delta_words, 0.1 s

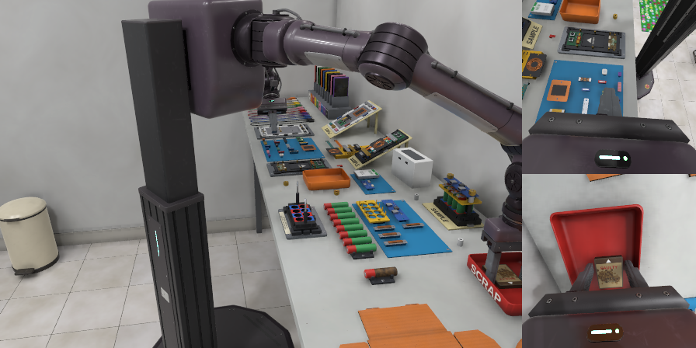R 468 523 682, 0 100 0, -100 0 -3, 58. L 34 458 1504, 7 73 -68, -100 0 -10, 0. Base. Camera 1391, -1 39 92, 100 3 0

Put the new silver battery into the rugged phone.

R up 7 tipaway 0 L left 1 tipaway 0 B500500500
